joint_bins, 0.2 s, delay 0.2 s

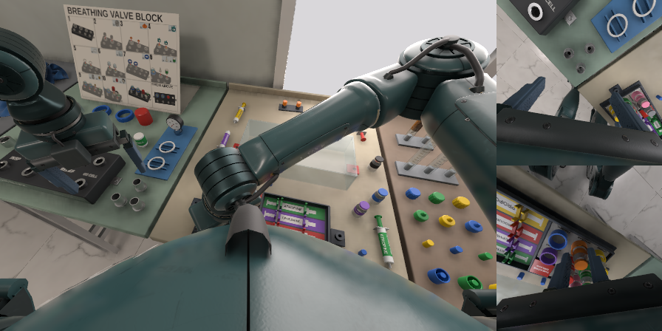R joints 92 6 -103 123 -105 78 -91, 271 47 905, 14 9 -99, -52 86 1, 29. L joints 100 72 -92 133 98 -94 85, 325 269 998, -1 1 -100, 41 -91 -1, 110. Torso joints 391. Base. Head 0 52. Camera 105 0 1312, 62 0 -79, 0 -100 0

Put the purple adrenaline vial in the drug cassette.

133 152 137 140 139 136 165 99 128 128 128 128 128 128 128 255 128 128 128 128 128 128
